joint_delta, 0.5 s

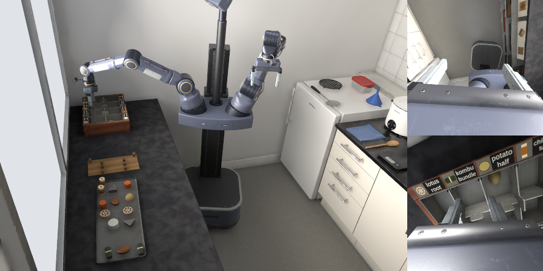R joints 78 42 -31 51 24 71 -15, 50 -787 150, 0 0 -100, -100 -5 0, 52. L joints -19 15 3 60 -21 111 15, 428 208 517, 0 0 -100, 0 -100 0, 110. Torso joints 564. Base. Camera 2004 -89 1248, -83 1 -56, -2 100 5

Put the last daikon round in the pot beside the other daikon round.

R278440457651449421641500 L499501500498500502500500 T499 B500500500
